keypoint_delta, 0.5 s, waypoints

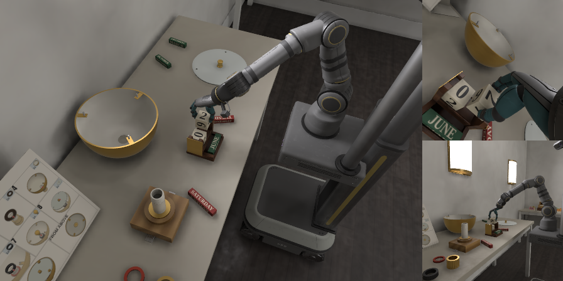R 11 850 758, 0 100 0, -94 0 35, 41, tips 13 10 104, 18 64 105, 3 64 105. Base. Camera 1759, 4 79 61, 100 -5 0

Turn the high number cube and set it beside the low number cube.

R500530501486500505514500494t500514498i500491498m500495499 B500500500
